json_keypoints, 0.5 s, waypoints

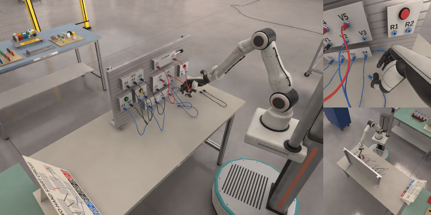R 690 -43 83, 24 64 -73, 86 -49 -14, 10, tips 24 44 155, 25 90 157, 9 61 105, -14 57 93, -31 56 84. Base. Camera 130 1257 1093, 39 -68 -63, -86 -51 1
{"arm": {"points": [660.4, -119.7, 171.0, 676.4, -35.9, 85.3, 702.6, -50.7, 81.1], "thumb": [24.3, 43.9, 155.2], "index": [24.8, 89.7, 156.8], "middle": [8.7, 61.5, 104.8], "ring": [-13.9, 57.2, 93.4], "little": [-30.6, 55.9, 84.3]}, "base": [0.0, 0.0, 0.000]}

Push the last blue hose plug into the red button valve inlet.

{"arm": {"points": [655.7, -101.0, 143.2, 666.1, -33.8, 43.2, 694.5, -45.1, 43.2], "thumb": [23.4, 43.4, 155.2], "index": [25.1, 89.6, 156.8], "middle": [8.6, 61.8, 105.2], "ring": [-14.0, 57.5, 93.2], "little": [-30.3, 55.9, 84.4]}, "base": [0.3, 0.4, -0.001]}
